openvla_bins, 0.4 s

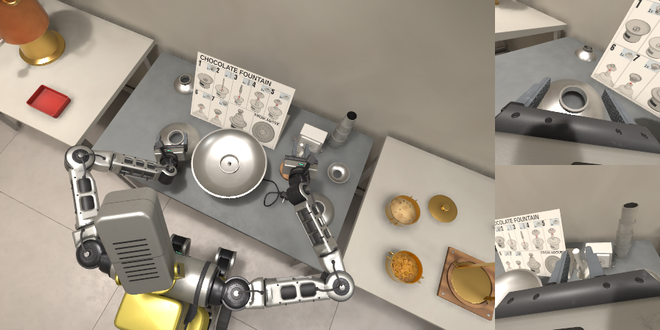R 191 -65 1105, 15 -74 65, 99 16 -4, 30. L -311 -117 1286, -7 -73 68, 100 -6 4, 98. Base. Camera 1263, 1 -36 -93

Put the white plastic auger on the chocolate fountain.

129 125 131 128 128 128 70 128 128 128 128 128 128 227 128 128 128
